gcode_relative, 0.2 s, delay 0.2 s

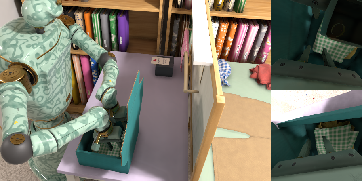R 485 -275 70, 28 6 -96, -96 -1 -28, 40. L 487 -176 71, 28 -7 -96, -96 -2 -28, 40. Base. Camera 670 -868 944, -12 74 -66, 99 17 0

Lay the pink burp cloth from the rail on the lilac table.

T1 G91 G1 X-1.7 Y-0.1 Z14.0 A0.2 B-0.5 C0.1 S40.0
T2 G91 G1 X-1.4 Y-0.2 Z14.2 A0.2 B-0.6 C0.0 S39.8
